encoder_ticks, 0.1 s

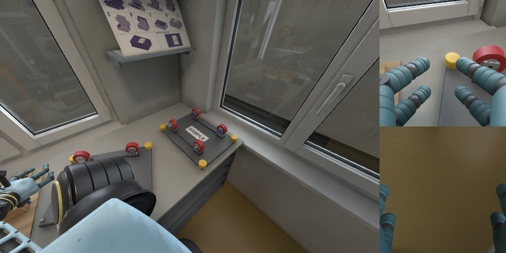R joints 53 92 -120 132 32 -45 56, 173 -338 573, 1 0 -100, 99 16 1, 112, tips 19 -66 131, 19 66 131, -19 66 131, -19 -66 131. L joints -31 -11 117 104 84 -60 38, -114 666 799, 40 84 -38, 90 -43 1, 27, tips 19 22 131, 19 -22 131, -19 -22 131, -19 22 131. Torso joints 557. Base. Head 44 41. Camera 110 58 1266, 54 53 -65, 70 -72 0
2648,3097,679,3547,2413,1536,2682,112,19,-66,131,19,66,131,-19,66,131,-19,-66,131,1693,1924,3376,3232,3004,1370,2478,27,19,22,131,19,-22,131,-19,-22,131,-19,22,131,557,0,0,2048,2549,2512

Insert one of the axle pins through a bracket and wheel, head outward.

2649,3098,679,3548,2414,1535,2681,112,19,-66,131,19,66,131,-19,66,131,-19,-66,131,1656,1971,3447,3024,3162,1325,2275,27,19,21,131,19,-22,131,-19,-22,131,-19,22,131,556,0,0,2048,2547,2513
